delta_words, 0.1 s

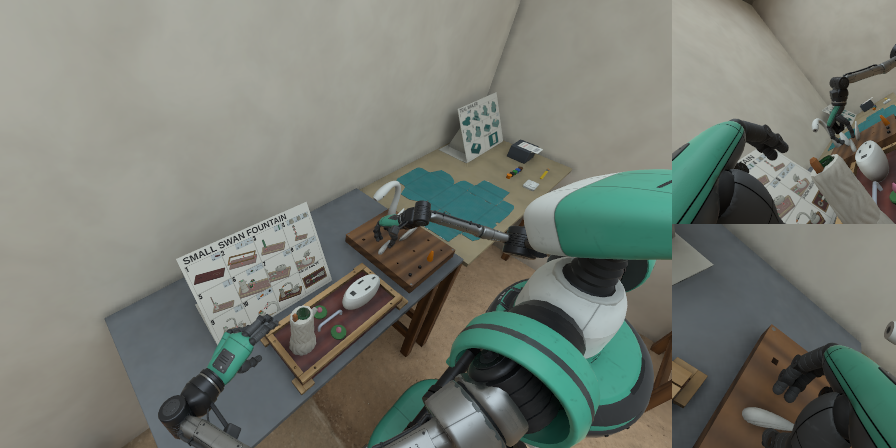R 211 833 829, 0 100 0, -66 0 75, 33, tips 15 22 125, 24 71 125, 7 71 126, -10 40 66, -22 39 60. L -141 729 380, 40 64 66, -33 77 -55, 83, tips 15 2 125, 24 -96 126, 7 -96 125, -10 -41 66, -22 -39 59. Base. Camera 889, 3 67 74, 100 -4 0

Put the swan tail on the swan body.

R down 4 tipaway 0 open 1t500500500i500500500m500500500r500500500l500500500 L right 0 tipaway 0 open 1t500500500i500500500m500500500r500500500l500500500 B500500500
